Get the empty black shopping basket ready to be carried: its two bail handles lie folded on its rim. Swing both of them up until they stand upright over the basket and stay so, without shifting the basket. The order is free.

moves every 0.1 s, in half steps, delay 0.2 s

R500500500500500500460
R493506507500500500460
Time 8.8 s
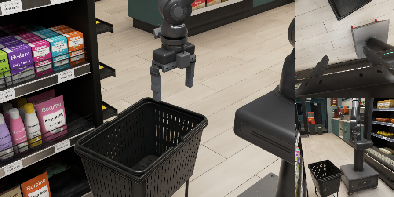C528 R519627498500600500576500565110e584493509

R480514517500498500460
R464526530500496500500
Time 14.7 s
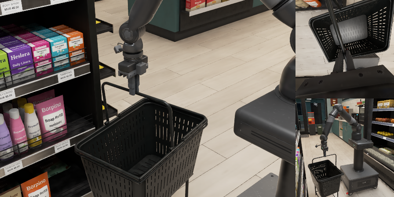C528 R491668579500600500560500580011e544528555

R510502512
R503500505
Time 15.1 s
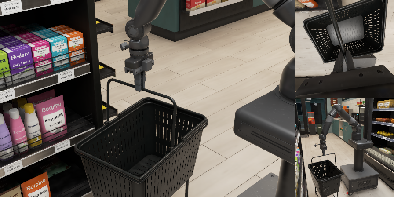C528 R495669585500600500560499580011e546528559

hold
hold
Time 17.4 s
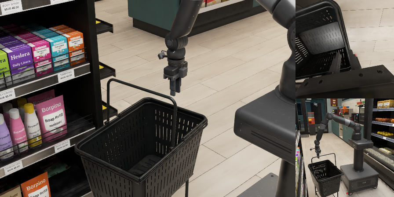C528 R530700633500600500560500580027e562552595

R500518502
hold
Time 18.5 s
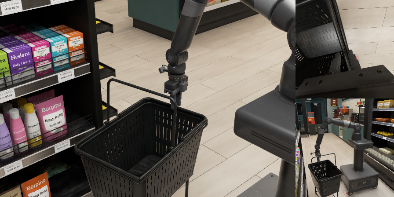C528 R531715633500600500560500580027e559566600

R500500500500500500482
hold
hold
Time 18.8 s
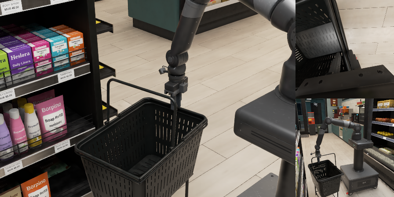C528 R531715633500600500560500580027e559567600

hold
hold
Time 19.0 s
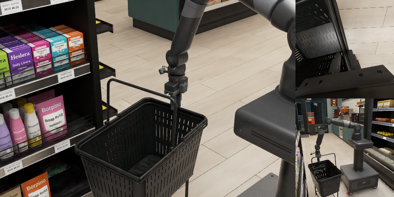C528 R531716633500600500560500580025e559567600

hold
hold
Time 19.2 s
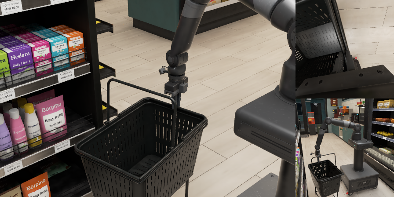C528 R531716633500600500560500580011e559567600

hold
R500488500500500500496
R498476500500500500508
R496454497
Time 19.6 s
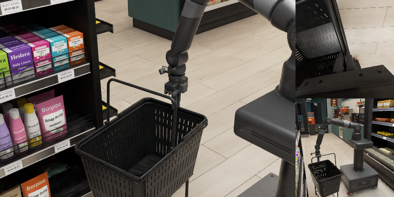C528 R531716633500600500560500580011e559567600

R495438495
R490420488
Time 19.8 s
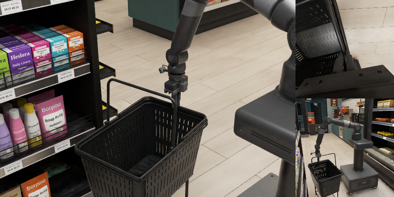C528 R531713633500600500560500580011e560565599

R484412478
R474404466
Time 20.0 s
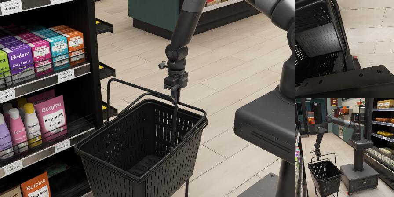C528 R530708633500600500560500580011e560560598

R468402457
R460408445
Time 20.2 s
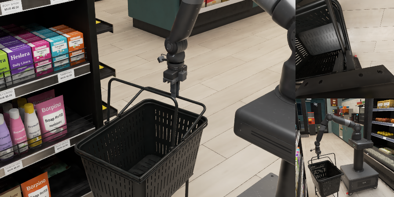C528 R529699631500600500560500580011e561552595

R453416438
R445426428
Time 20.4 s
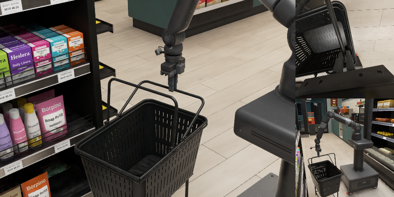C528 R526689627500600500560500580011e560544590

R440436421
R437450416
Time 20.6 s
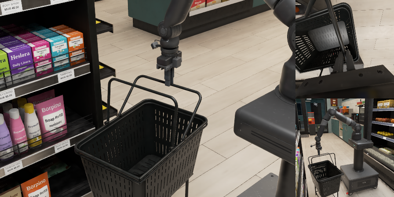C528 R522681621500600501560500580011e559537584

R435464414
R441478419
